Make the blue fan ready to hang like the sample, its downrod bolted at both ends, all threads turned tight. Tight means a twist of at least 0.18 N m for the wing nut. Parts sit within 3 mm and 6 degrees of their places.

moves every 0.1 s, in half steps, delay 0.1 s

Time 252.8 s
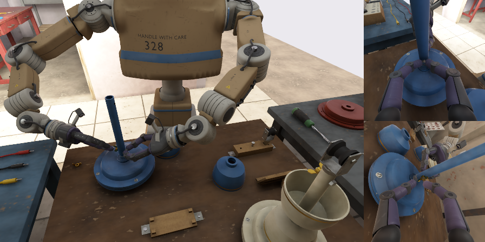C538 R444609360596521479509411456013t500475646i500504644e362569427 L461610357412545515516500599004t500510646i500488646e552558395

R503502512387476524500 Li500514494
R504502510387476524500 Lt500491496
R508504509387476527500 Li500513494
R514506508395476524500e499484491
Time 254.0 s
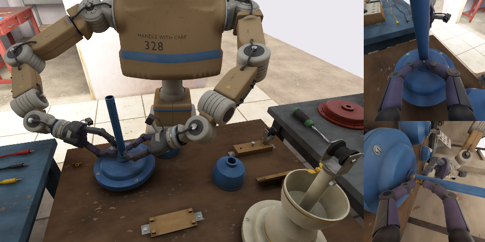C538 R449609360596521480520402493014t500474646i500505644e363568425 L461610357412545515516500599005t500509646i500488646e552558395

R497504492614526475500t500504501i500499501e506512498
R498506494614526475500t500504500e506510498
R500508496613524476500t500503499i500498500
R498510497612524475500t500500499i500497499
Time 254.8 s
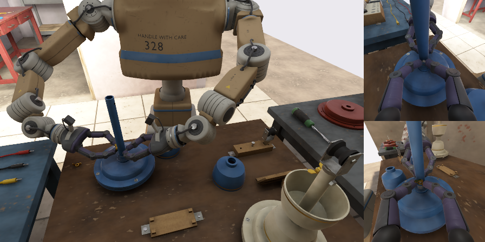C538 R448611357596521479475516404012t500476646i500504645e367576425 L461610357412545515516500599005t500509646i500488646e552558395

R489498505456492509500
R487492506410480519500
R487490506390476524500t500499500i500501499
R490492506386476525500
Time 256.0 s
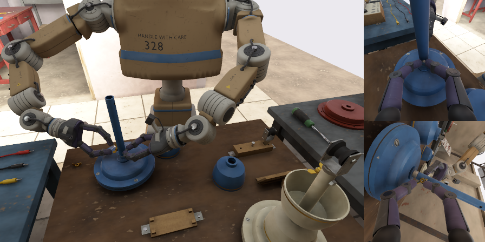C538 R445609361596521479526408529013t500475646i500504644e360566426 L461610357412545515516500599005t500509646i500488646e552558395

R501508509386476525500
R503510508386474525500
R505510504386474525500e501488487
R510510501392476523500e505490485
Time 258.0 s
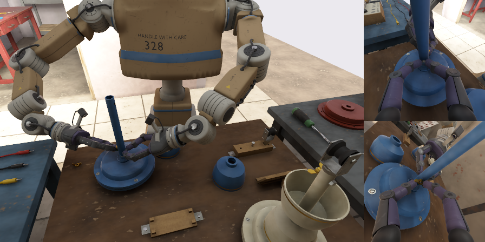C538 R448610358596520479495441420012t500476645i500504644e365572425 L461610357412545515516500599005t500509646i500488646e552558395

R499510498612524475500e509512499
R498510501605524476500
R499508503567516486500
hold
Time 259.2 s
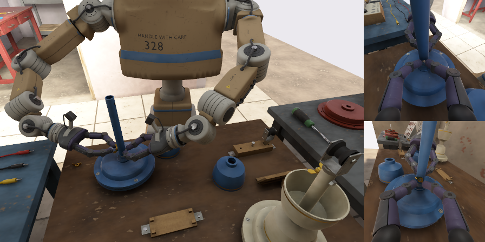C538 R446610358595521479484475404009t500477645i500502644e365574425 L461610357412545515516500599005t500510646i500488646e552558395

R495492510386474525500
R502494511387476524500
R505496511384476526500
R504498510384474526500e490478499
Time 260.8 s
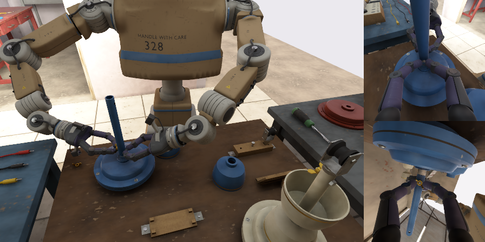C538 R449611362595521479519513597013t500475646i500504644e361565424 L461610357412545515516500599005t500510646i500488646e552558395

R504492500610524476500
R502492496613524476500
R502494496616524474500
R501494494616526474500t500501500
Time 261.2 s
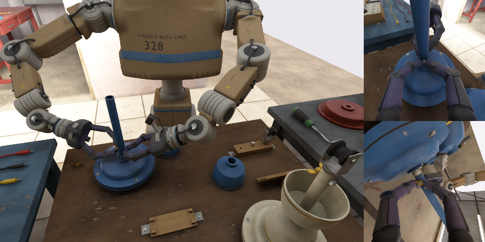C538 R449609361595521479530436571013t500475646i500505644e361566424 L461610357412545515516500599005t500510646i500488646e552558395

R500496493613524476500i500499501
R499498491612524475500t500502500
R499500491612524475500
R497502492613524476500e507508496
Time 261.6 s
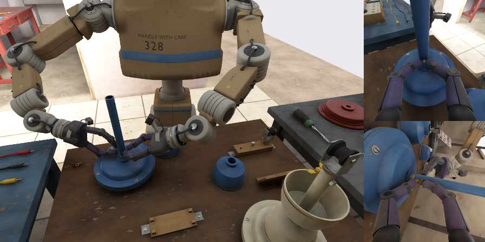C538 R449608359595521479520402493013t500475646i500505645e362569425 L461610357412545515516500599005t500510646i500488646e552558395

R498506494613524476500e507508496
R498508494614526475500
R498508494614526475500
R498508497614524475500
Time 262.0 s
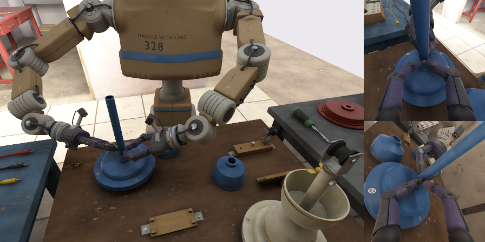C538 R448610358595521479496441420013t500476646i500505646e364571424 L461610357412545515516500599005t500510646i500488646e552558395

R500510500612524475500
R498510501604524477500
R497508502565514487500
R495504503517504497500
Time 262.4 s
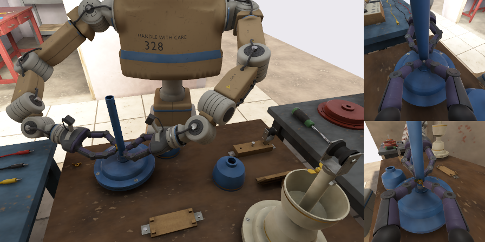C538 R448611357596521479476516404013t500476646i500505646e367576425 L461610357412545515516500599005t500510646i500488646e552558395

R490496504456492509500
R486492504411480520500
R487490506390476524500t500499500i500500499e480468498
R489492509386476525500i500500499
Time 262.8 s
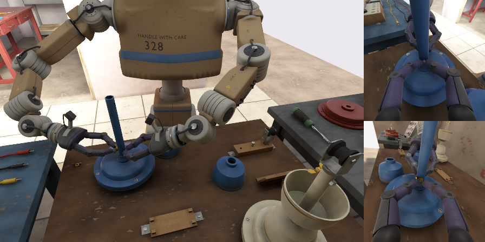C538 R445610358596521479485475404011t500476646i500504645e365574425 L461610357412545515516500599005t500510646i500488646e552558395

R495494510386474525500
R501494509386474525500
R504496510387476524500
R503498512386476525500
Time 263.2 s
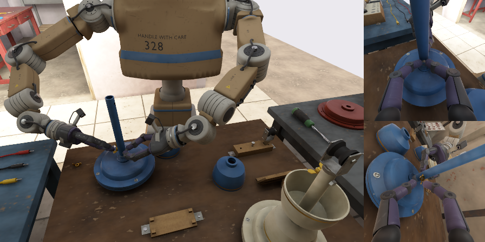C538 R445609359596521479510411455013t500475646i500504644e362569426 L461610357412545515516500599005t500510646i500488646e552558395

R503500512386474525500
R504502510388476525500
R502506511387476524500
R502508511386476525500
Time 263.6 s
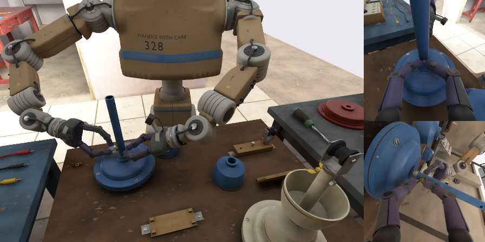C538 R445609361595521479528412539013t500475646i500504644e360566426 L461610357412545515516500599005t500510646i500488646e552558395

R501510509386476525500e497484495
R502508506387476527500
R505510504386476525500
R510510501396476523500
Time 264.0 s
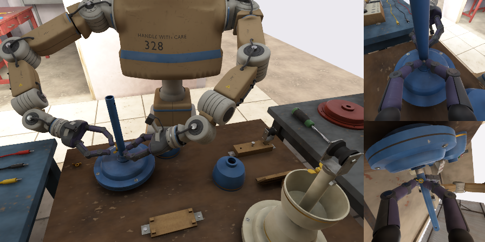C538 R445610363595521478526479594013t500475646i500504644e360564426 L461610357412545515516500599005t500510646i500488646e552558395

R516506499436486514500
R519502497482496505500
R515498498542510492500
R509494499590520481500
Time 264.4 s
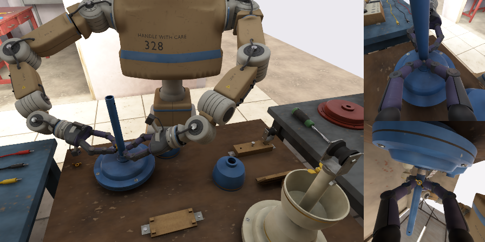C538 R449611362596521479519513597013t500475646i500504644e361564424 L461610357412545515516500599005t500510646i500488646e552558395

R504492500610524476500
R503492498612524475500
R502494496612524475500t500501499
R501494494613524476500e502504499
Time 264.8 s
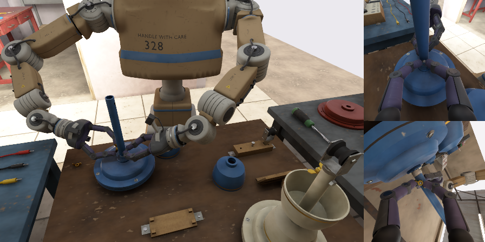C538 R449609361596520479530436571013t500475646i500504644e361566425 L461610357412545515516500599005t500510646i500488646e552558395

R500496493613524476500t500502499i500500499
R499498491613524476500
R499500491613524476500
R497502492614526475500
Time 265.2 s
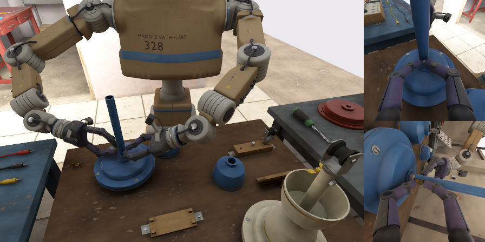C538 R449608359595521479520402494013t500475646i500505644e362568425 L461610357412545515516500599005t500510646i500488646e552558395

R497506492616526474500
R497508492613524476500
R500508496610524476500e510510496
R499510498614526475500
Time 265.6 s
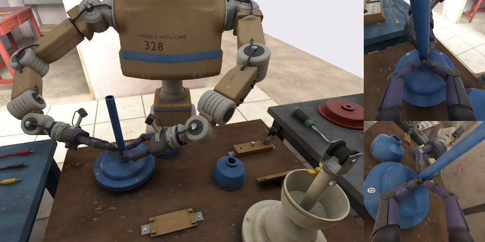C538 R449609358596521479496440420013t500475645i500505644e365572424 L461610357412545515516500599005t500510646i500488646e552558395

R497510499614526475500
R498510501604524477500
R498508501567514486500
hold
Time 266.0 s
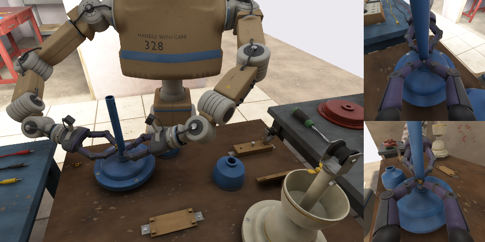C538 R448611357596521479476515404014t500475645i500506644e367575425 L461610357412545515516500599005t500510646i500488646e552558395

hold
R501500502500500500500
hold
hold
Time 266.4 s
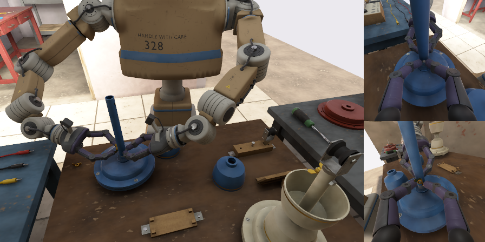C538 R448611357596521480475520405014t500475645i500506644e367576425 L461610357412545515516500599005t500510646i500488646e552558395

R493496504453492511500
R484492505406482519500
R484492508389476523500t500499501i500499501
R489494509387474524500i500499501
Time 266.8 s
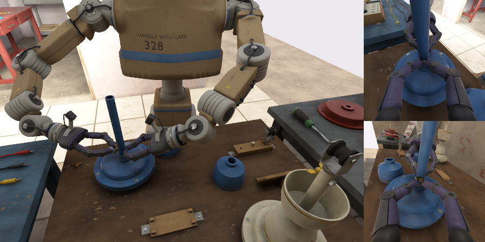C538 R446610358595521479484475404012t500476645i500505644e365574426 L461610357412545515516500599005t500510646i500488646e552558395

R496494509386476525500
R502494511386476525500
R502496511388476525500e487476499
R504498510384474526500e490476495
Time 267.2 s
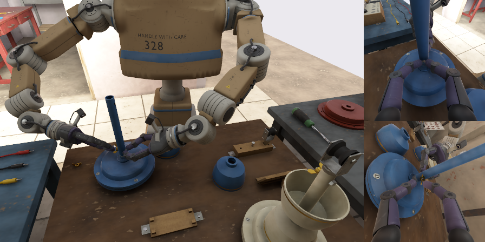C538 R445609359596520479509411455013t500475646i500504645e362570427 L461610357412545515516500599005t500510646i500488646e552558395

R503500512386474525500
R503502512386474525500
R502504511390476524500
R502508511387476524500
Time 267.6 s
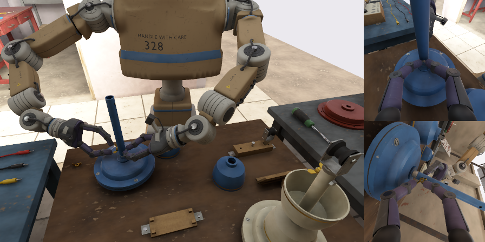C538 R445609361596521479526408530013t500475646i500504645e360566426 L461610357412545515516500599005t500510646i500488646e552558395

R501508509386476525500
R502510506388476525500
R505510504386474525500
R510510501393476522500
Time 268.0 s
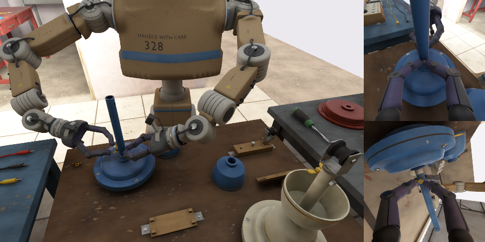C538 R445610363596521479525478594013t500475646i500504645e360564426 L461610357412545515516500599005t500510646i500488646e552558395

R517506497431486515500
R519504497483498503500
R516498499544510491500e503498493
R509492499590520481500
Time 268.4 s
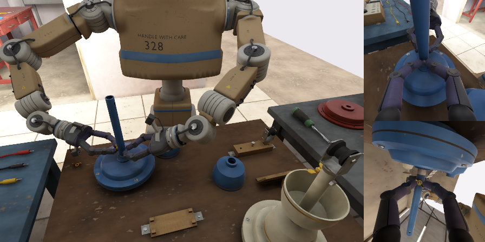C538 R449611362596520479518513597013t500475646i500504645e361565424 L461610357412545515516500599005t500510646i500488646e552558395

R503490498610524476500
R503492498613524476500i500500499
R502494496614524475500t500501499
R501494494613524476500t500502498
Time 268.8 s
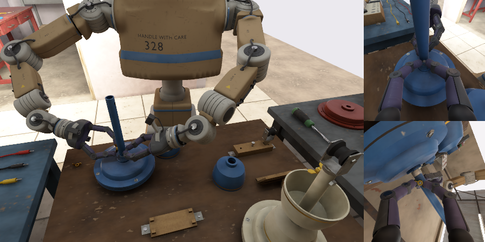C538 R450609361596521479529436571013t500474646i500504644e361566424 L461610357412545515516500599005t500510646i500488646e552558395

R500496493614524475500i500500499
R499500491614526475500t500502499
R497502492614526475500t500502500
R497502492614524475500e506508498
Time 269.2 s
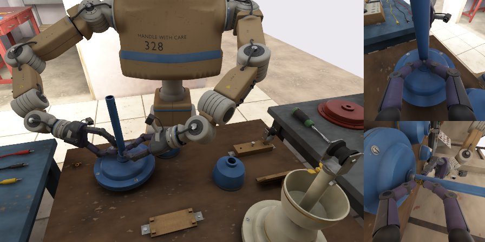C538 R449609359596521479520402493013t500476645i500505644e363569425 L461610357412545515516500599005t500510646i500488646e552558395

R497504492614524475500e508510497
R498506494612524475500e509514499
R498508497614526475500
R498510497613526476500
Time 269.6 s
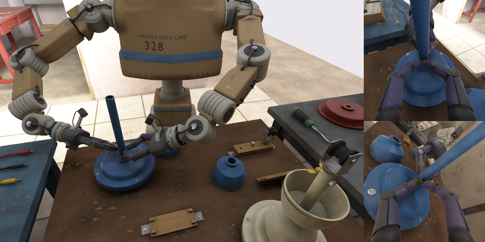C538 R449609358596520479495441420013t500476645i500506644e364572425 L461610357412545515516500599005t500510646i500488646e552558395

R497512499613524476500
R498510501604522477500
R497506502567516486500
R495504503518506495500
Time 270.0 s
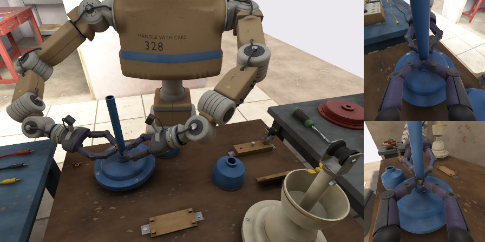C538 R448611357596521479477508403013t500476645i500506644e367576425 L461610357412545515516500599005t500510646i500488646e552558395

R490498504456490509500
R486494504411480520500
R487490506388476525500t500498501i500498501
R491490508387476524500t500498501i500499501
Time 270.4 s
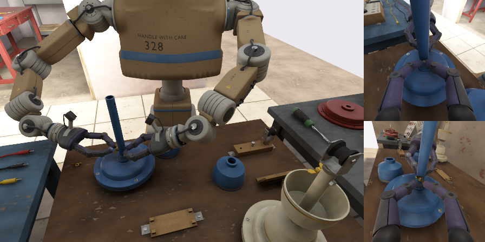C538 R445610358595521478484475404012t500477645i500505643e365574426 L461610357412545515516500599005t500510646i500488646e552558395

R496492509386474525500e486472500
R501494509386474525500e488474496
R504496510387476524500e490480499
R503500512388476525500
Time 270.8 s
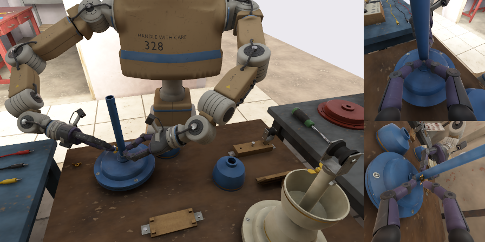C538 R445609359596520479509411456013t500475646i500504644e362569426 L461610357412545515516500599005t500510646i500488646e552558395

R503500512386476525500
R502502511387476524500 L499502503
R502504511388476525500
R502506511388476525500
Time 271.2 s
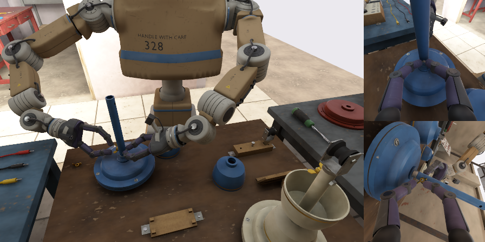C538 R445609361596520479527412539013t500475646i500504644e360566426 L461610357412545515516500599005t500510646i500488646e552558395

R501510509384474526500
R502510506386474525500
R505510504386474525500
R510510501396478523500
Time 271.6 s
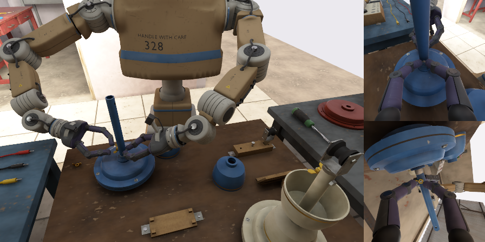C538 R445610363596520480525478594013t500475646i500504644e360565426 L461610357412545515516500599005t500510646i500488646e552558395

R518506498434486516500
R519502497483498503500
R515498498543510489500e505500492
R509494499590520481500
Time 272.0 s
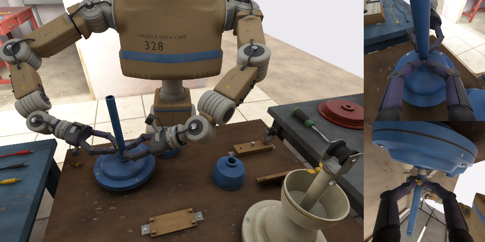C538 R449611362596521479518513597013t500475646i500504644e361565424 L461610357412545515516500599005t500510646i500488646e552558395

R504490500611524477500
R502492499613524476500
R501494494614524475500
R500496493614524475500t500502499i500501500
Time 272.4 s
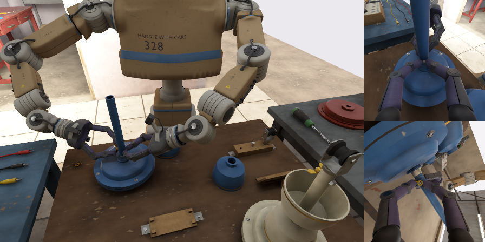C538 R449609362596521479529445578013t500474646i500504644e361566424 L461610357412545515516500599005t500510646i500488646e552558395

R500496493614526475500
R500498493613526476500i500501499
R499502491612524475500t500502499i500500499
R499504491614524475500
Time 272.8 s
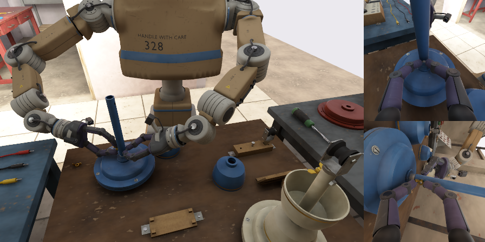C538 R449608359596521479519402492013t500476646i500506644e363569425 L461610358412545515516500599005t500510646i500488646e552558395

R498504494612524475500e506508498
R497506495614526475500
R497508495614526475500
R498510497614526475500
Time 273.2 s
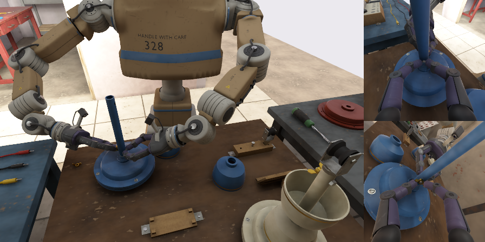C538 R449609358596520479495440420013t500476645i500506644e364572425 L461610358412545515516500599005t500510646i500488646e552558395

R499510498614524475500
R500510500604522477500
R499506503567514486500
hold
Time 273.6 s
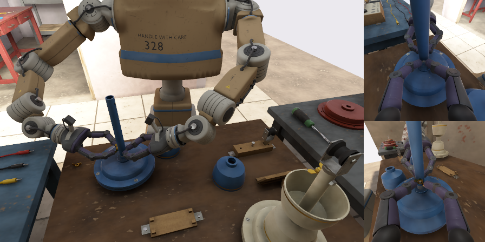C538 R448611357596520479475516404013t500476645i500506644e367576425 L461610358412545515516500599005t500510646i500488646e552558395

R500502500
hold
hold
R490496504453490511500t500498501i500498500 Lt500490496i500515493
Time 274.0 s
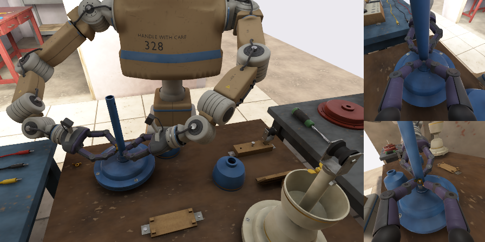C538 R448612357596521479475520405013t500476645i500506644e367576425 L461610358412545515516500599005t500510646i500488646e552558395

R483492506407480521500t500497502i500496501 Lt500489495i500517492
R484492508387476524500
R489492509387476524500t500500501i500499500
R495492508387476524500t500501499e484474501
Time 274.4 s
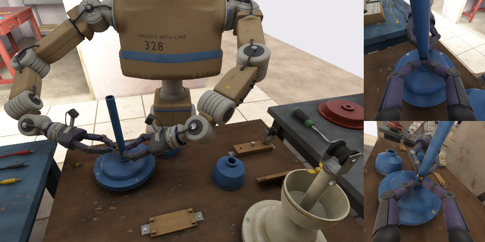C538 R445610358595521479490455411013t500473647i500503645e364573426 L461610358412545515516500599005t500510646i500488646e552558395

R501494509387474524500
R502496511386474525500i500501500
R503498512386476525500
R503502512386476525500
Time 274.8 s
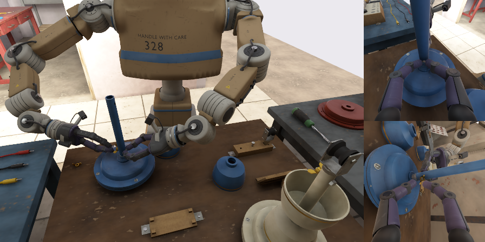C538 R445609360596520479512407465012t500475646i500503644e362569426 L461610358412545515516500599005t500509646i500488646e552558395

R504504510388476525500
R502504511388476525500
R502506511387476524500
R501508509386474525500
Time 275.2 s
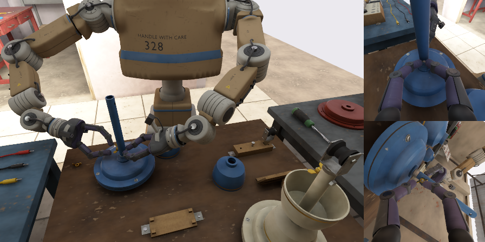C538 R445609362596521479529424558013t500475646i500504644e360566426 L461610358412545515516500599005t500509646i500488646e552558395

R502508506386474525500e499484491
R505510504387476524500e501486487
R510512501392478523500
R518508498434486516500
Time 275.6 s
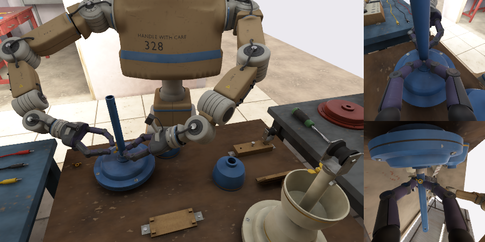C538 R446611363596520480521499598013t500475646i500504644e360564425 L461610358412545515516500599005t500509646i500488646e552558395

R519502497486498504500
R515498498544510491500
R509494499590520481500
R504490500610524476500
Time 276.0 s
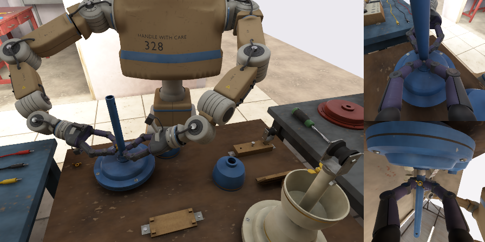C538 R449611362596521479522494597013t500475646i500504644e361564423 L461610358412545515516500599005t500509646i500488646e552558395

R503490498610524476500
R502492496614524475500t500502500
R501496494613524476500i500500499
R500498493612524475500t500504501
